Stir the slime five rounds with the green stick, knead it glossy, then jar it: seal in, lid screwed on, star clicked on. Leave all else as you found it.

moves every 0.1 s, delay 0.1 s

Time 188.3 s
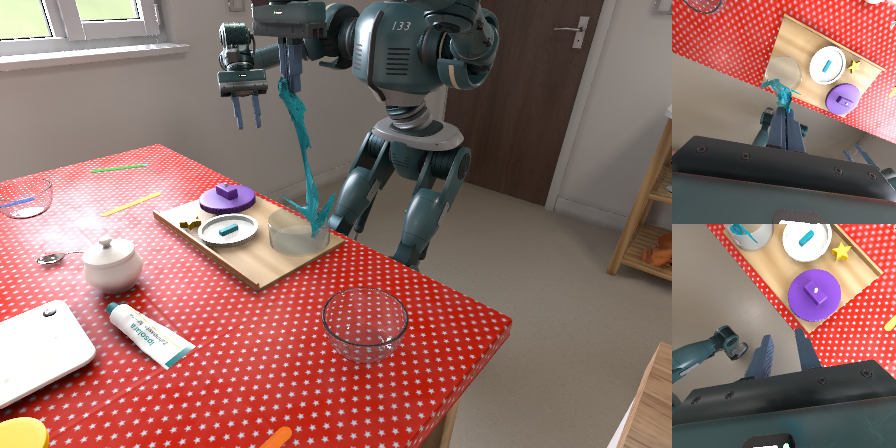C530 R450575490518587454407500463031e424555580 L482537427500600500417500556000e550505448

R518509460495488498500
R516512463496490498500
R515513465496492498500
R515514466497493498500
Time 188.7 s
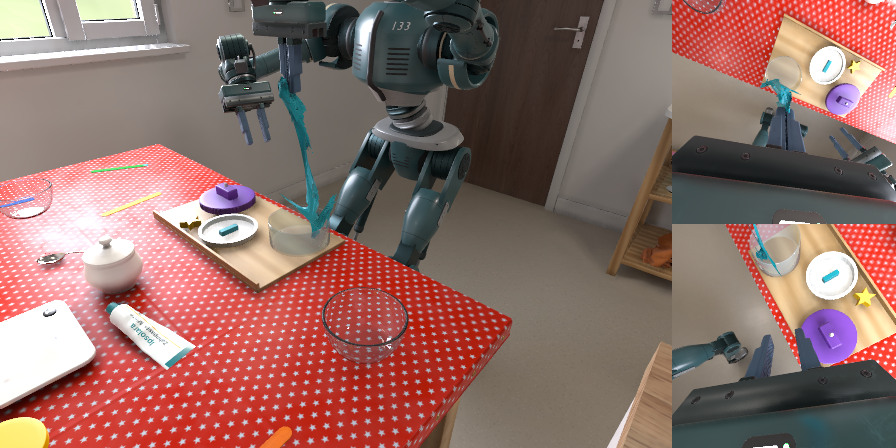C530 R458578473529583453415500448031e429559567 L482537427500600500417500556000e550505448

R514514466497493498500
R514513466497493498500
R514513467497493499500
R513511472497494499500
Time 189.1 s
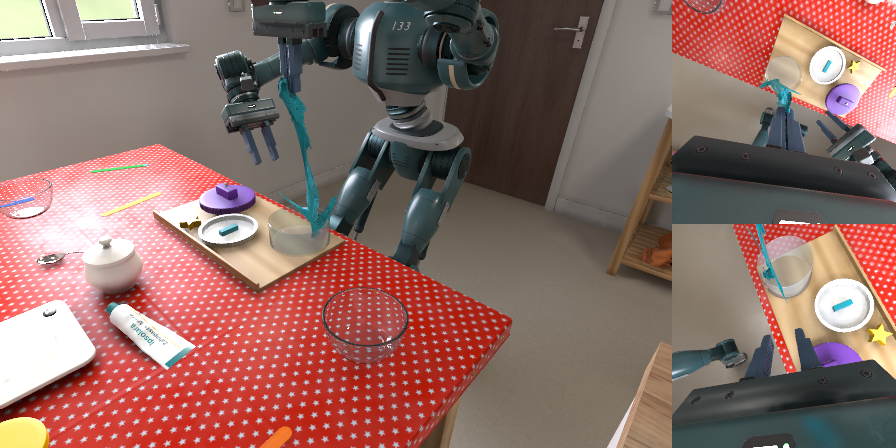C530 R464584459537580453421501439031e435561554 L482537427500600500417500556000e550505448

R510508479498495499500
R505505489
hold
R500500499
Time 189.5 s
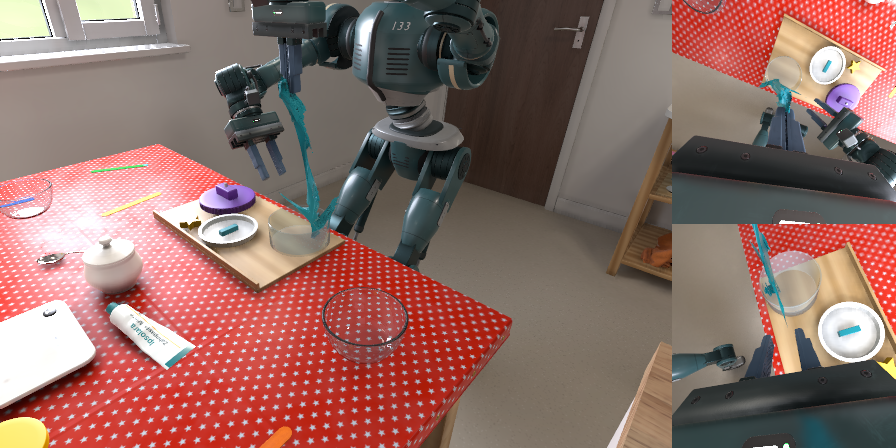C530 R468587451540579454425500434031e438561549 L482537427500600500417500556000e550505448

hold
hold
R502503498
R504507495
R506511491
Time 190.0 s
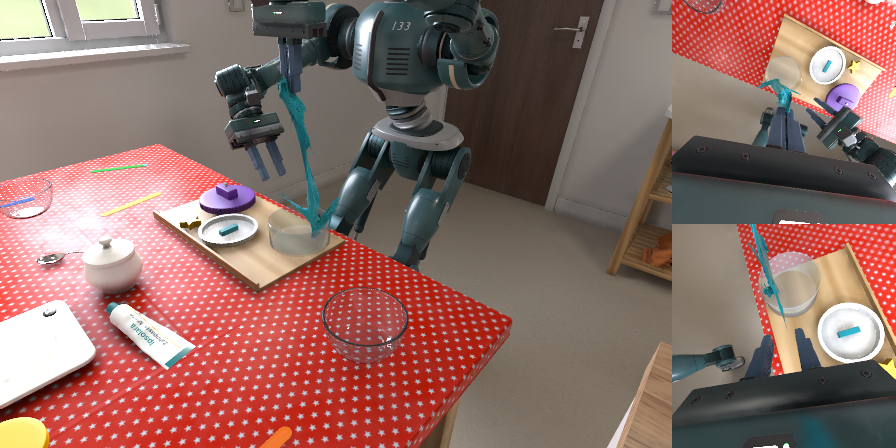C530 R468588451540579454425500434031e439562548 L482537427500600500417500556000e550505448

R507513489
R509515489
R508515490
R507512491
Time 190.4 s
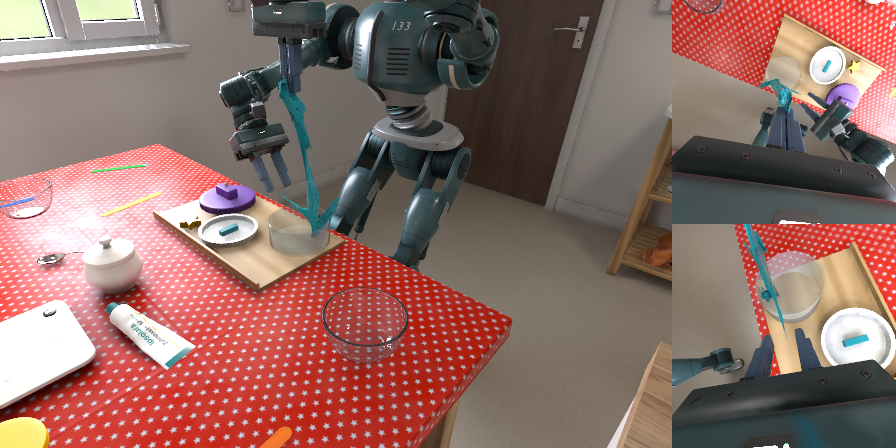C530 R472594446540579454425500434031e443563544 L482537427500600500417500556000e550505448

R505509492499500500500
hold
hold
R500500500
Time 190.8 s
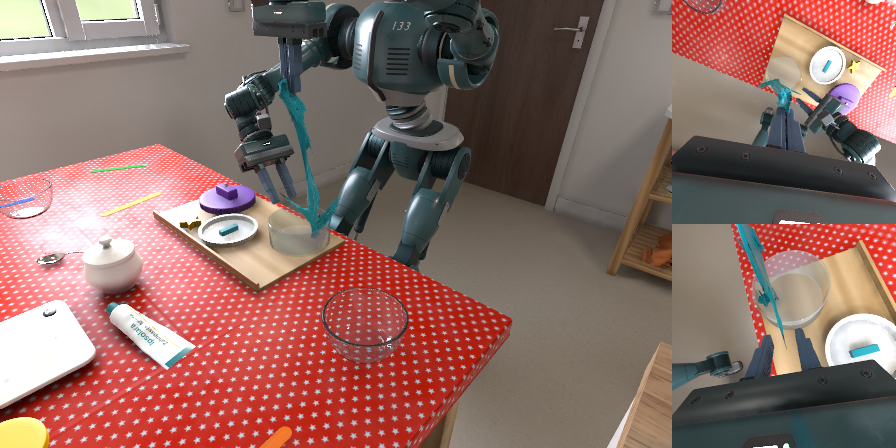C530 R474597444541579453425500434031e444564543 L482537427500600500417500556000e550505448

R500500500500500500497
hold
R500500500500500500497
hold
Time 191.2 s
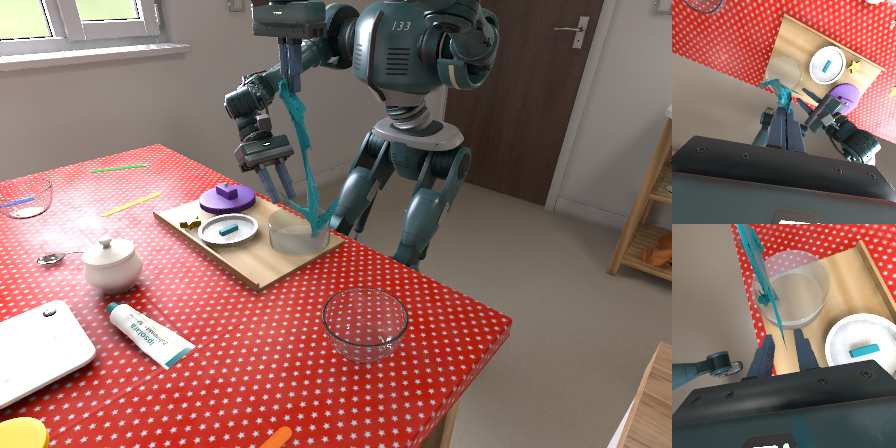C530 R474597444541579453425500434026e445564543 L482537427500600500417500556000e550505448

R500500500500500500497
hold
R500500500500500500497
hold
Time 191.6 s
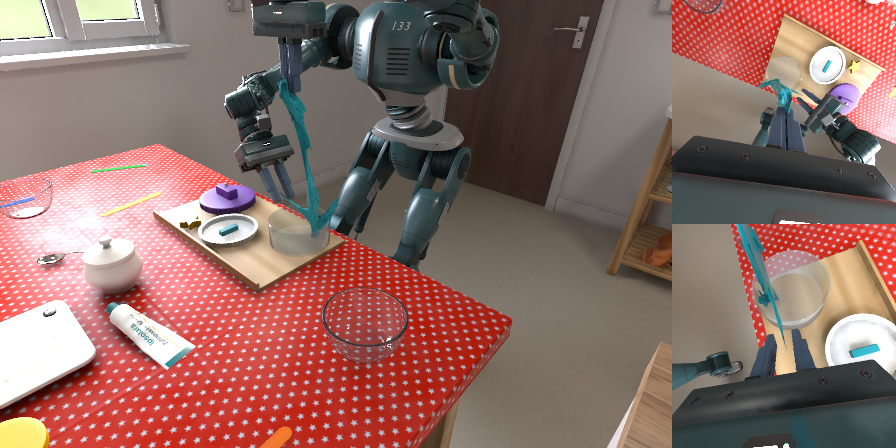C530 R474597444541579453425500434020e445564543 L482537427500600500417500556000e550505448

R500499500500500500497
hold
R500500500500500500497
hold
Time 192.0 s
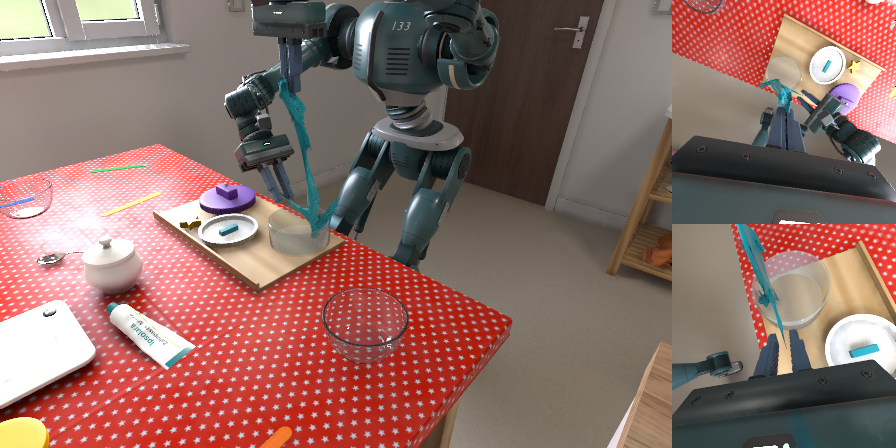C530 R474597444541579453425500434014e444564543 L482537427500600500417500556000e550505448

R500500500500500500497
R500500500
R500500500500500500497
hold
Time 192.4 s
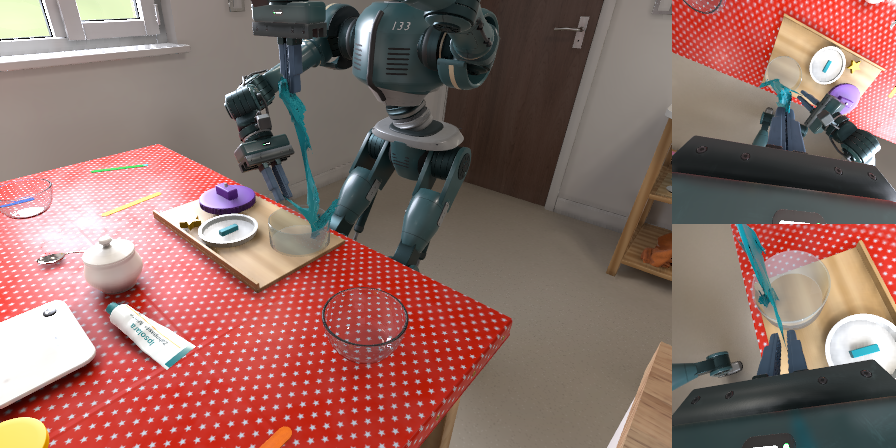C530 R474597444541579453425500434006e444564543 L482537427500600500417500556000e550505448

R500500500500500500497
hold
hold
hold
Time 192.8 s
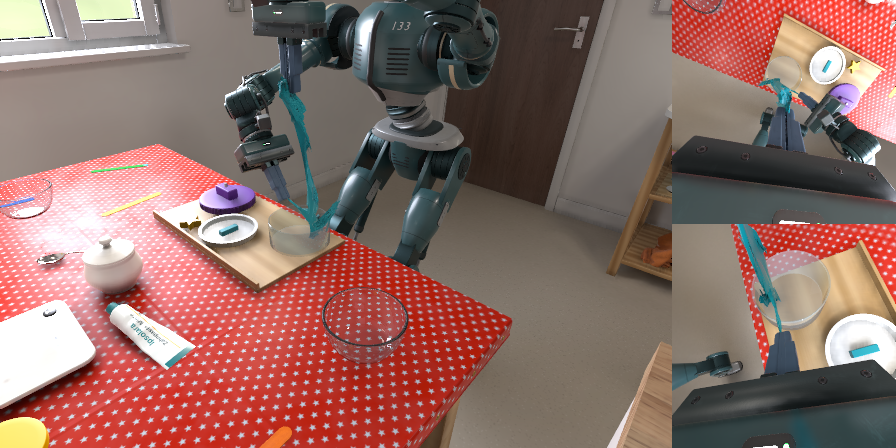C530 R474597444541579453425500434000e444564543 L482537427500600500417500556000e550505448

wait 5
R501497495
R502495489
R504494483
R505496480
R505498478
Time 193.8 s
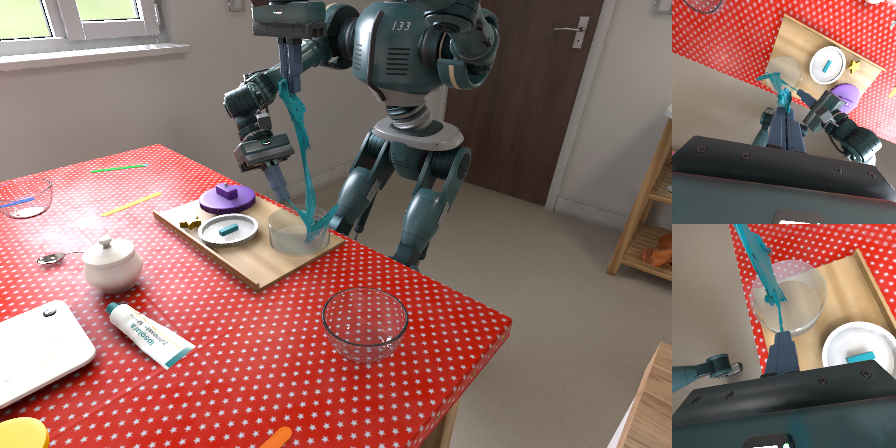C530 R475595438541579454425500434000e448561537 L482537427500600500417500556000e550505448

R505502478
R505506480
R505509482
R505511486
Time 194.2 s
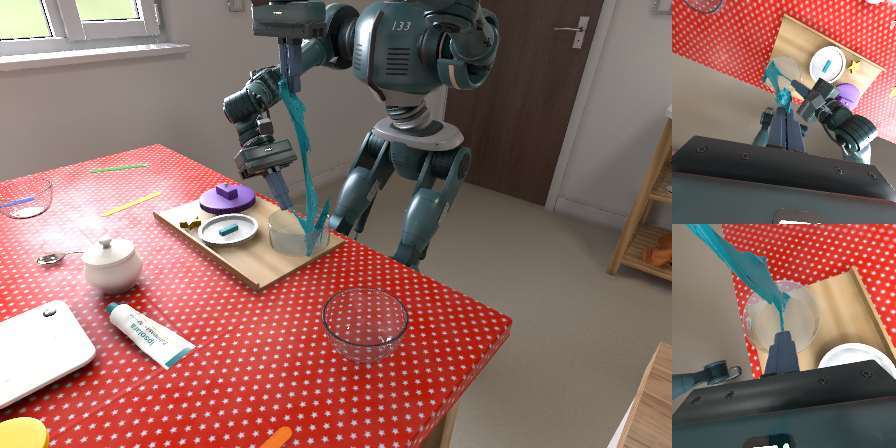C530 R477597430541579454425500434000e456558529 L482537427500600500417500556000e550505448

R504513489
R503514493
R504515495
R504513496
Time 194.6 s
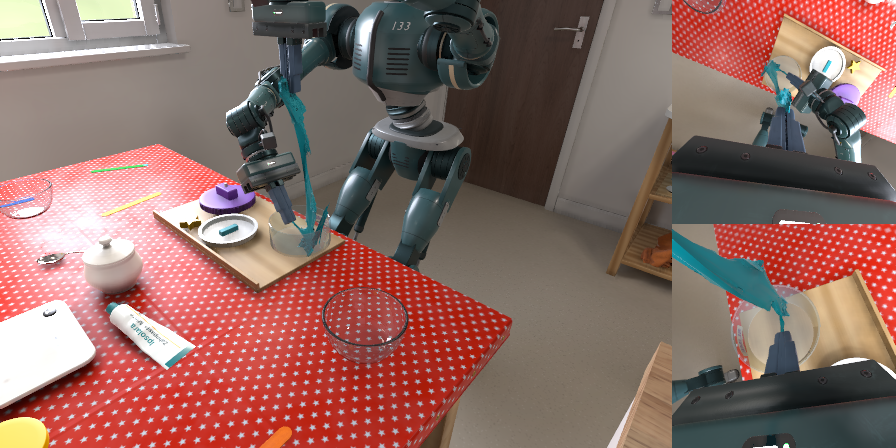C530 R479602426541578454425500434000e462557526 L482537427500600500417500556000e550505448

R502510497
R501506499
hold
hold
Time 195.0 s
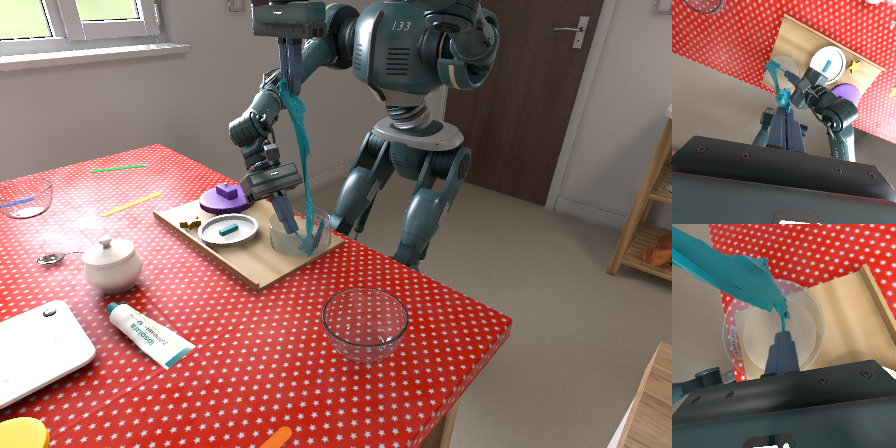C530 R480606425541578453425500434000e464558525 L482537427500600500417500556000e550505448

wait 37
L500499500
L500496500499500501500
L499492500498500502500
R500499500 L499489499497500502500
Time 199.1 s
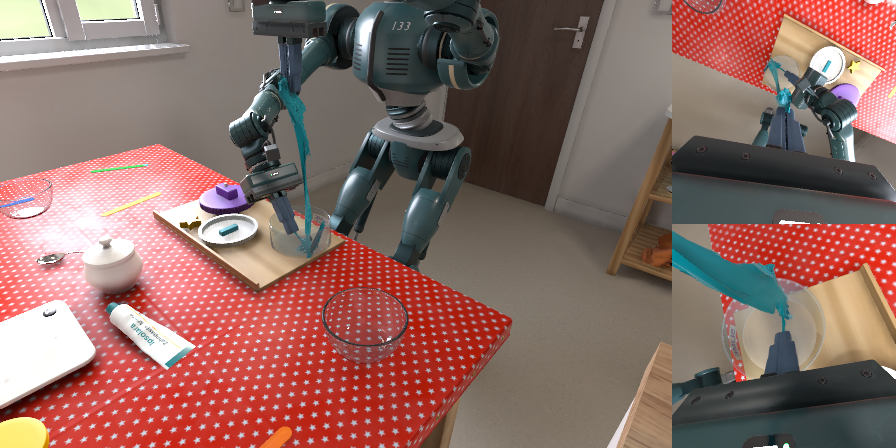C530 R479606425541578453425500434000e464558525 L482536427500600499417500556000e551504449

R499498501 L499487499497500502500
R499496502 L500485499497500502500
R498496502 L500485499497500502500
R499496502 L499485499497500502500
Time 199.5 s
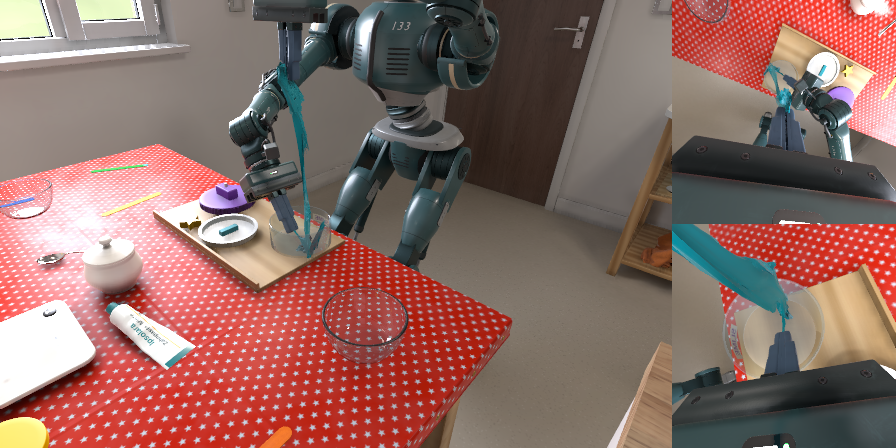C530 R479604425541578453425500434000e462558525 L481531426497600495417500556000e551502449

R499496502 L499486499497500502500
R499496502 L499487500497500502500
R499497502 L500490500497500502500
L500495499
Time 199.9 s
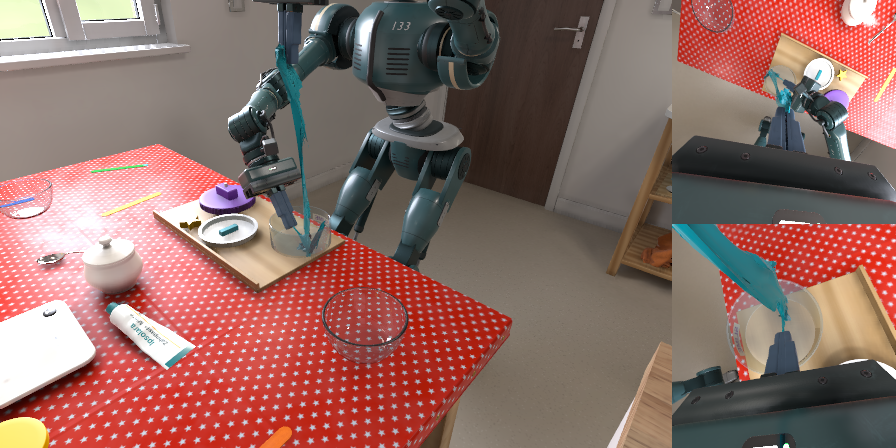C530 R479603426541579453425500434000e461558526 L481525426494599490417500556000e552499450

hold
hold
hold
R501500501 L501503499
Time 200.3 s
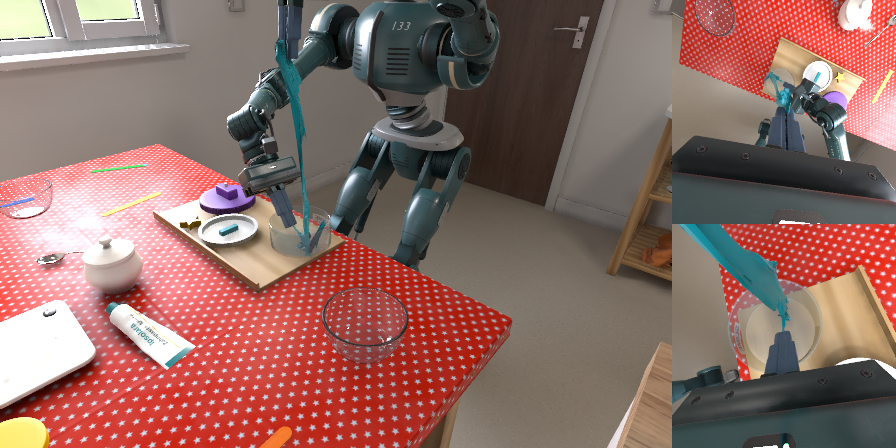C530 R478603426541579453425500434000e461558526 L481524426493599489417500556000e552499450

R501500502 L502507497
R501501504 L502510495
R502502504 L502512495
R501502504 L503513494e507504495
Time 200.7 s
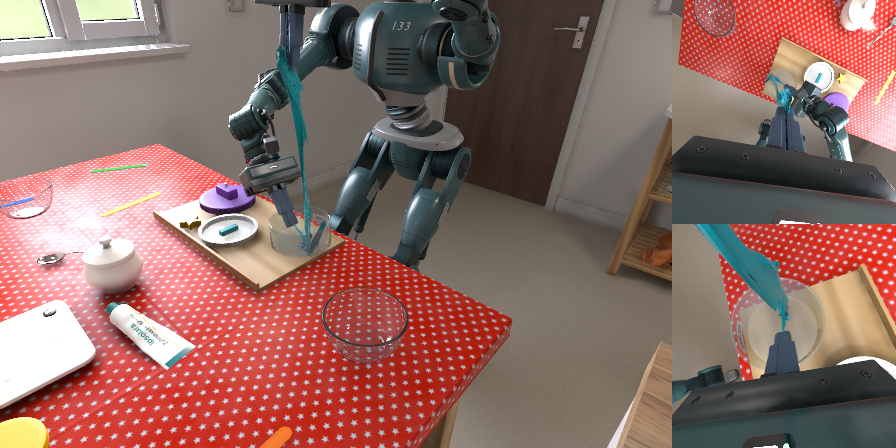C530 R479603427541578453425500434000e459559528 L482528424493599490417500556000e553501449

R501501503 L504513493e507503495
L503513494
R501501501500500500518 L503513495
L502511495
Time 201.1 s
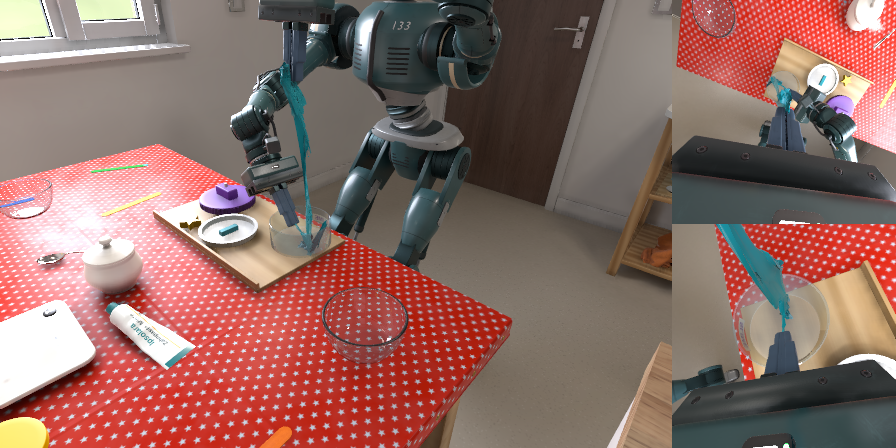C530 R479603428541579453425500434000e458560529 L483534422493599489417500556000e556503446

R499499501 L502508496
R497494503 L501504498
R494489506
R492485510 L500500500
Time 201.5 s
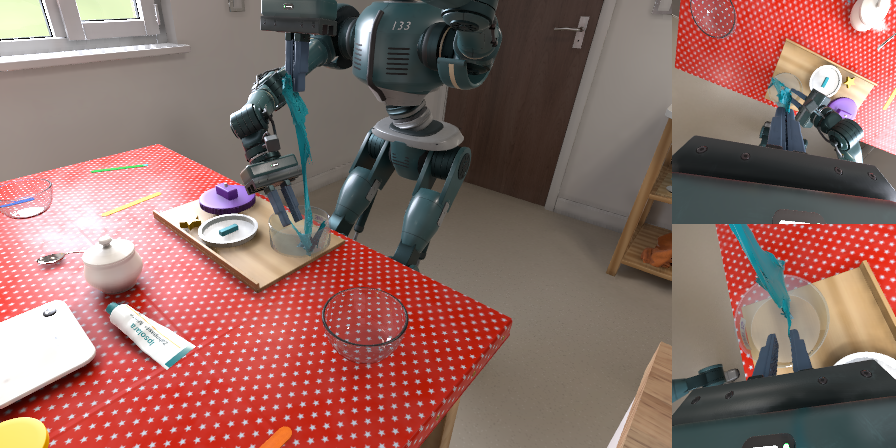C530 R478601430541579453425500434018e456560530 L484536421493599489417500556000e557504446

R490481513500500500512
R487479517
R484478521
R481478527
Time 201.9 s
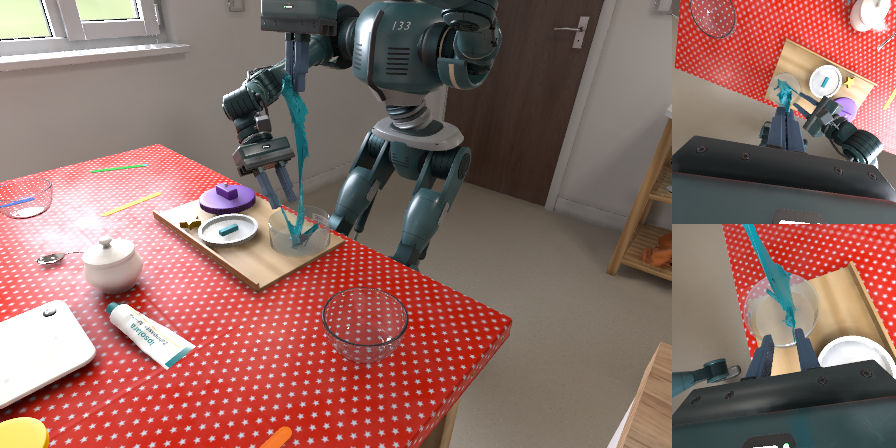C530 R473593437540579453425499434030e448559537 L484536420493599489417500556000e557504446

R479478531
R478478533e477501527
R479478533
R482481528
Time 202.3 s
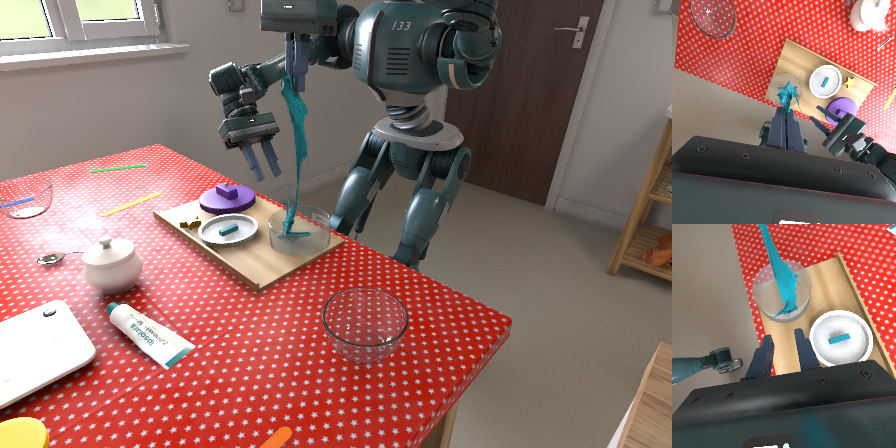C530 R464583450540579453425499434030e438559548 L484536420493599490417500556000e557504446

R486485522
R492492512
hold
hold
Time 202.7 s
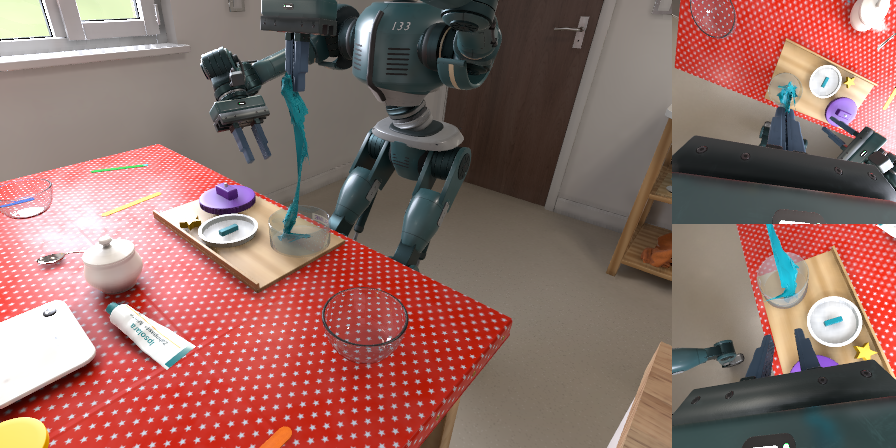C530 R460579456540579453425499434030e434558553 L484536421493599489417500556000e557504446

hold
L498503501501500500500
L496506502502500499500
L494510504503500498500
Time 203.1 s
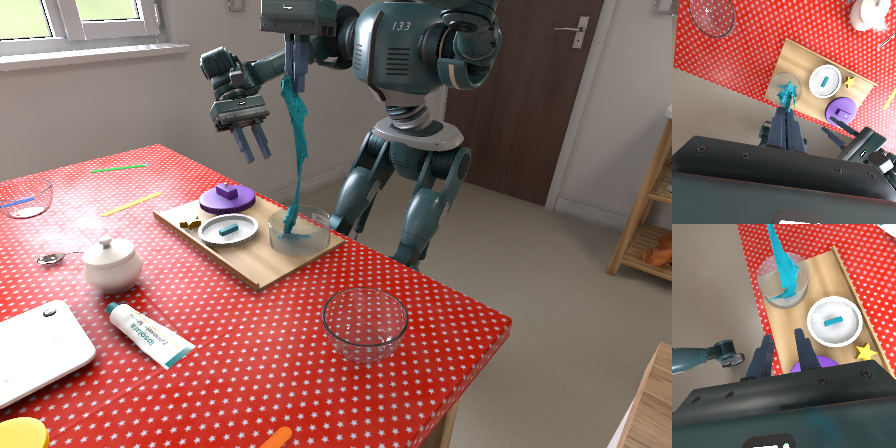C530 R460579456540579453425499434030e434558553 L483537421493599491417499556000e556505446

L492511505503500498500
L492512505503500498500
L492512505503500498500
L492512505503500498500
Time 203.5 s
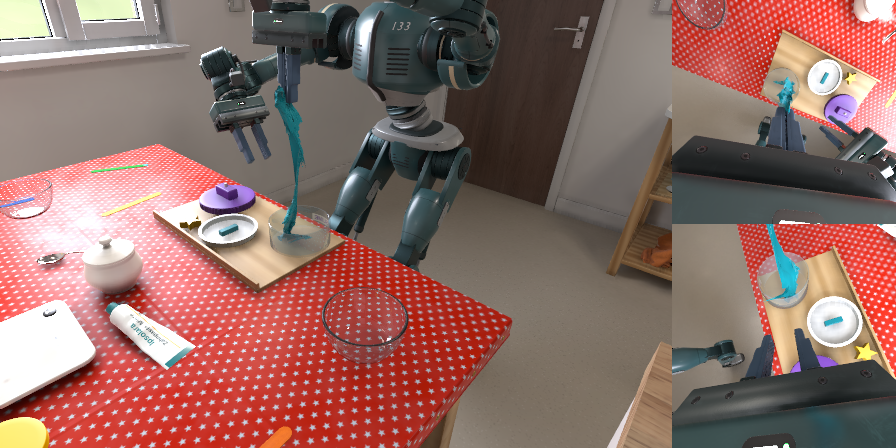C530 R460579456540579453425499434030e434558553 L480542423496600496417499556000e551508447

L492511504503500498500
L493509504502500498500
L495508503502500498500
L497504502
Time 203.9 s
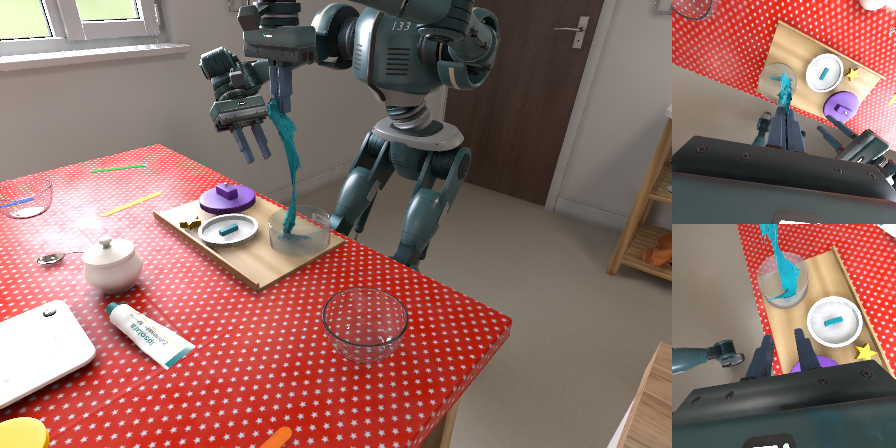C530 R460579456540579453425499434030e434558553 L477546425500600499417500556000e546510449

hold
hold
hold
R499498504498500498500 L501503499
R498497509496500496500 L501507499
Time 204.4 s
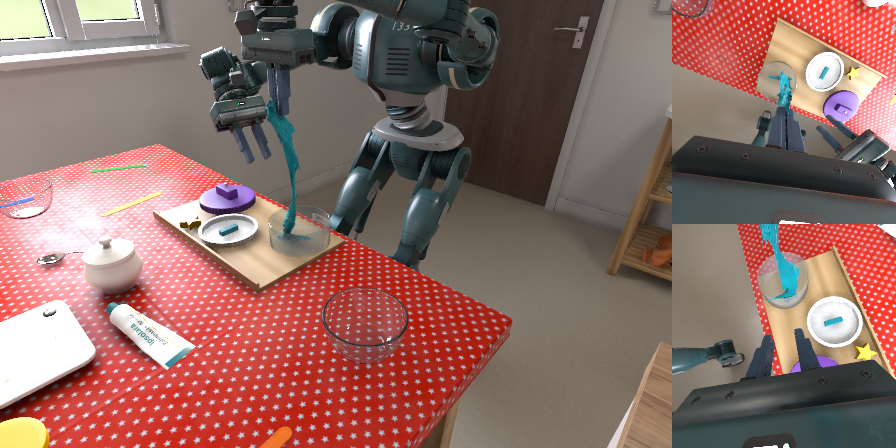C530 R460579456541578453425500434030e434558554 L477547425500600500417500556000e546510449

R496496513495500495500 L502511500
R496495515494500494500 L503512500
R496494516493500493500 L504513499e507503495
R495494516493500494500 L503513500
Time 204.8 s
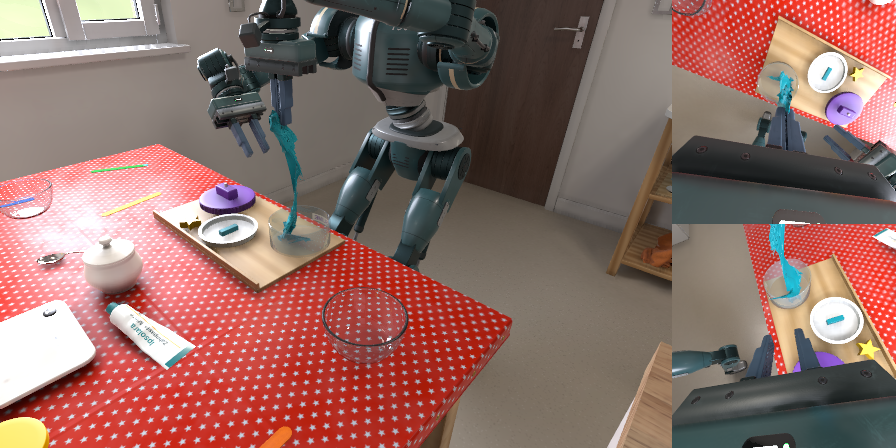C530 R458577463547570446425500434030e431563563 L478552425500600500417500556000e548512447

R495494516493500494500 L502513500
R496494516493500494500 L503513500
R496495514494500494500 L502511500
R497496511495500495500 L502508499
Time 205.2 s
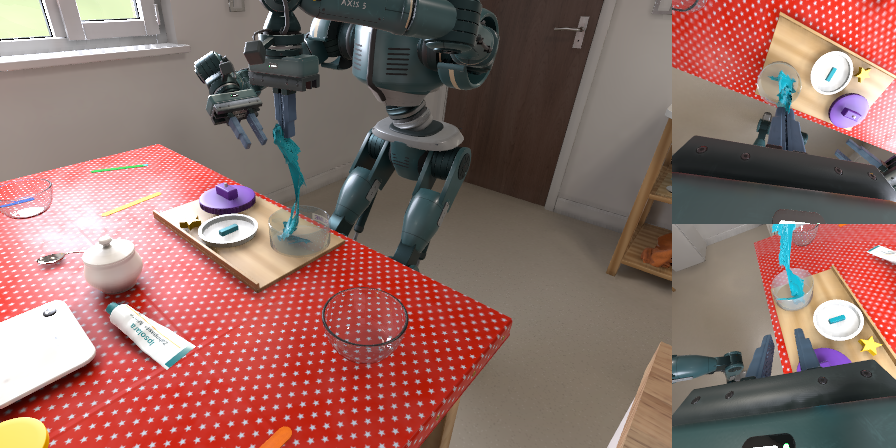C530 R456575469552560440424500434030e430567573 L479557425500600500417500556000e550514445

R498498506 L501504499
hold
hold
hold
hold
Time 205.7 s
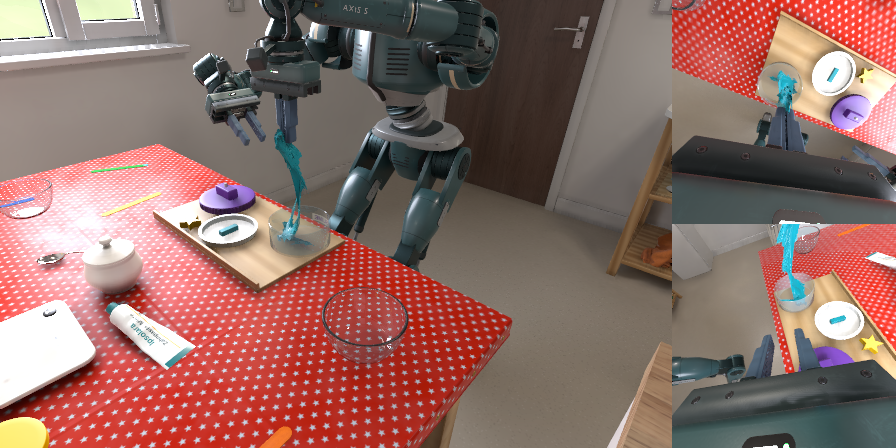C530 R456574471554557438425500434030e430568575 L479558424500600500417500556000e551515445

L500504499
L499508498
L499511497
L499513497
L499514497
